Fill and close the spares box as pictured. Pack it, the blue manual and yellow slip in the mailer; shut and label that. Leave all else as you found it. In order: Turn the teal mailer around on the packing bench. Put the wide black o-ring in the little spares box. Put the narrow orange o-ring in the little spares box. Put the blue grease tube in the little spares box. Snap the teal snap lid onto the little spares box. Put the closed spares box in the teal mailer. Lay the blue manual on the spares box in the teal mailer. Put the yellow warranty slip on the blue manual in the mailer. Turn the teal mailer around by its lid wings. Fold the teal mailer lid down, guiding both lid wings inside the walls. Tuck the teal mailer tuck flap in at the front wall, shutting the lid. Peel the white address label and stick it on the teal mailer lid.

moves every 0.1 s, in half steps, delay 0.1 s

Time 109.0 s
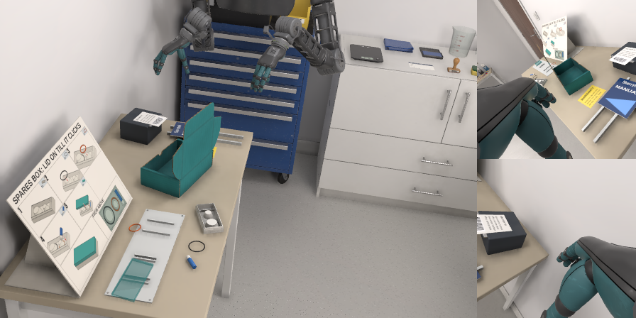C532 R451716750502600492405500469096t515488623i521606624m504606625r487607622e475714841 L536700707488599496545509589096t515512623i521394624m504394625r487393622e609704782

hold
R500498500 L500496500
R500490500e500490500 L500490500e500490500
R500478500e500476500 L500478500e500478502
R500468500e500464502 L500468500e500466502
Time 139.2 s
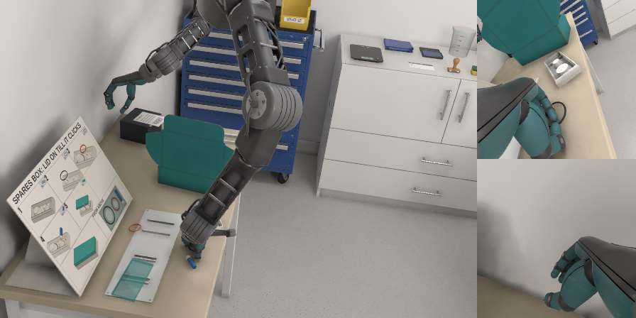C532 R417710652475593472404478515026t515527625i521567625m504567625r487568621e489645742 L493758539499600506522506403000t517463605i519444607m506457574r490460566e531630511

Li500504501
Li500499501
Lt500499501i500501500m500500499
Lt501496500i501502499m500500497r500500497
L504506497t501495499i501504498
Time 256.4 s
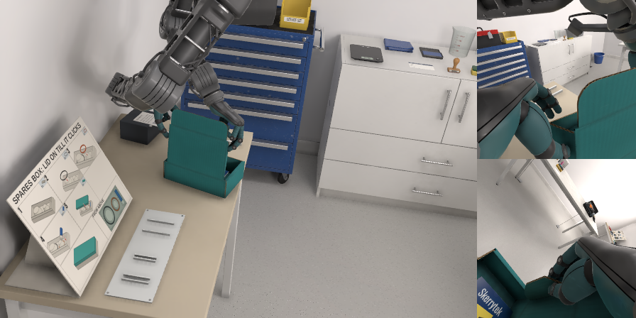C532 R509716614491593465597501476000t515541623i525551625m509554625r490543556e458659715 L466716637547587484452510413050t513488624i524422625m506423625r490460566e466643552

R509532539466502512500 L516526532t505494501
R507536537466504512500t505527487 L516528530
R506540535468504512500 L513530528t505494500
R504544534468502512500 L513534526
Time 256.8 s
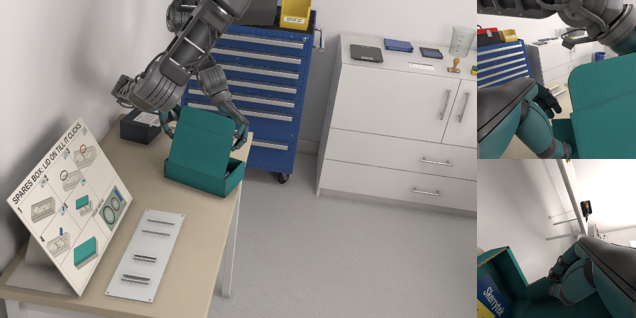C532 R512721621483580443597503475000t514541623i525551625m509554625r490543556e462656731 L469721644547587484452510413049t515487625i524422625m506423625r490460566e466646559

R504552536468502512500t509526487m496486493 L515536524t504493500e502512532
R509558537470502512500t509526488i496489495 L518538523t505492499
R508556531468502512500 L511538516
R503554526470502512500 L508538513t503496500
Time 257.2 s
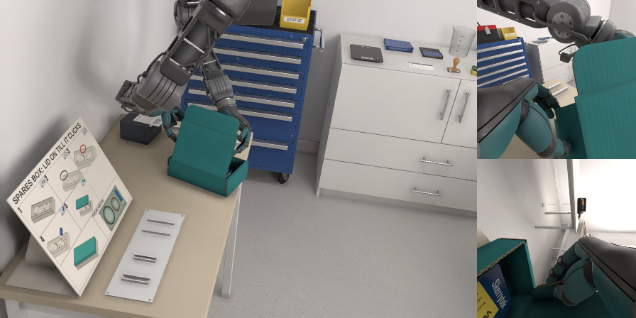C532 R513727625476561425596503472000t507542622i524549624m507554625r490543556e468654739 L470728649547587484452510413045t516483625i524422625m506423625r490460566e466649566

R502540520483500507500t514526488m498486492 L506524509t502498500
Rt513523490i498494497m498480489 L507510503t502498500
Rt511519491i499498499m500477487 Lt503498500
Rt507517491m502483491 Lt502499500
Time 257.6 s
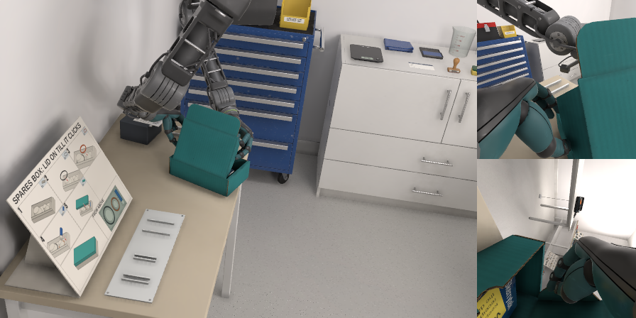C532 R514733628473548417596504472000t512551620i522541621m503556626r490543556e471654739 L471733651547587484452510413044t516482624i524422625m506423625r490460566e467650570

Ri498496498 Lt501501500
L500500500t500502500
Ri498495498 Lt499502500
Lt499502500
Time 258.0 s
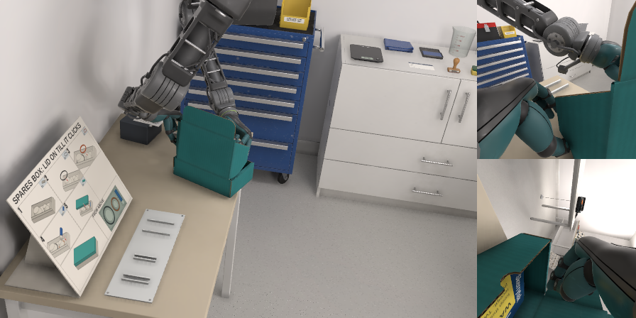C532 R513734629473549417596504471000t513551620i521543622m508555626r490543556e471654739 L472733651547587485452511413044t518481624i524422625m506423625r490460566e467650570

Ri499494497 Lt498502500
Rt506517491
Rt505510494i501497499m497487493r499501498
Rt503502498i502502502m497492496
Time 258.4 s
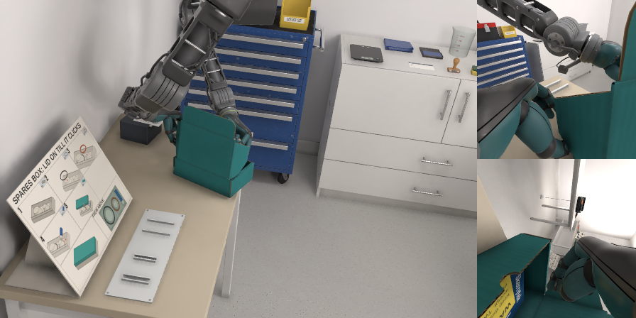C532 R513734629473549417596504471000t513551620i521542622m508555626r490543556e471654739 L472733651547587485452511413046t516484624i524422625m506423625r490460566e467650570

R500498502500502500500t503497500i503505503m498495498 L500500502
R503478508505510493500t502492501i503509503m500500499r500499501 L497492515498506502500
R507454515512520486500t502482503i503518504m500510501r501497506 L494480532499514504500t500495500i500505500m500505500
R508444513515524483500t501475503i504522504m500514501r501495508 L492464532501524506500
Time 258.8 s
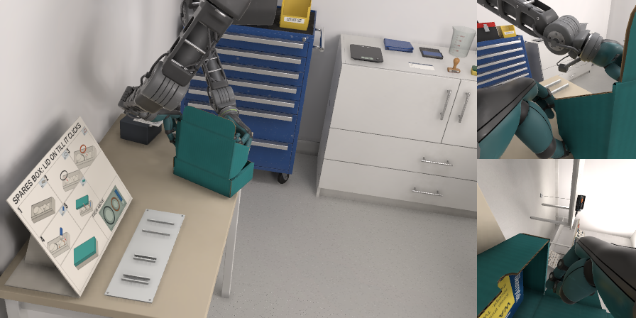C532 R514732629472550418595503469000t513548619i523545623m505554626r489544555e473653741 L471733652547587483451510414047t515484624i524422625m506423625r490460566e467650571

R509446502515526483500t501479503i501516502m500515501r500498509 L495452515500528510500i500505500m500505500
R507448484515526483500i501513500 L496444501500530512500t500496500i500504500m500504500
R507452474515526483500i499506499m501504499r500501504 L500442498500532510500t500498500i500501500m500501500e464474503
R506454468515526483500t500499501i498503499 L502442498499534508500t500489498i499505499m500505499r500500499e463472507
